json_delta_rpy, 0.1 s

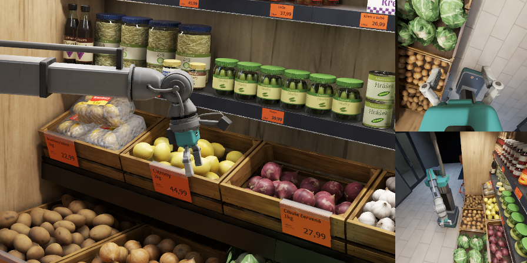R 746 434 1247, 24 10 -97, 37 -93 0, 70. Camera 1560 -722 1711, -56 79 -25, 81 59 6

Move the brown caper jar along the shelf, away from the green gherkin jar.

{"arm": {"position": {"x": -16.6, "y": 16.8, "z": 1.8}, "rotation": {"roll": 0.7, "pitch": -1.9, "yaw": 3.0}}}
